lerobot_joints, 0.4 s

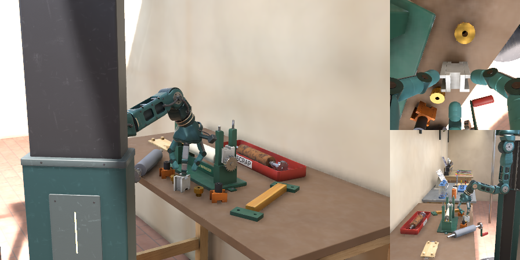R joints 37 -6 112 -11 -70 -156, 335 -201 78, 4 8 -100, -51 86 5, 50, tips 0 -32 153, 28 16 153, -30 17 153. Torso joints 782. Base. Camera -1183 -336 574, 97 7 -24, 7 -100 1
{"j1.pos": 37.2, "j2.pos": -5.6, "j3.pos": 111.5, "j4.pos": -10.6, "j5.pos": -69.9, "j6.pos": -155.9, "grip.pos": 34, "thumb_x.pos": 0.0, "thumb_y.pos": -32.2, "thumb_z.pos": 152.8, "index_x.pos": 28.0, "index_y.pos": 16.2, "index_z.pos": 152.6, "middle_x.pos": -30.0, "middle_y.pos": 17.3, "middle_z.pos": 153.1, "t1.pos": 781.8, "forward.pos": 0.0, "left.pos": 0.0, "turn_left.pos": 0.0}

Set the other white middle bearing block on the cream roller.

{"j1.pos": 37.2, "j2.pos": -5.6, "j3.pos": 111.5, "j4.pos": -10.6, "j5.pos": -70.0, "j6.pos": -155.9, "grip.pos": 31, "thumb_x.pos": 0.0, "thumb_y.pos": -25.5, "thumb_z.pos": 152.8, "index_x.pos": 21.9, "index_y.pos": 12.7, "index_z.pos": 152.5, "middle_x.pos": -37.1, "middle_y.pos": 20.8, "middle_z.pos": 153.1, "t1.pos": 781.8, "forward.pos": 0.2, "left.pos": 0.0, "turn_left.pos": 0.0}
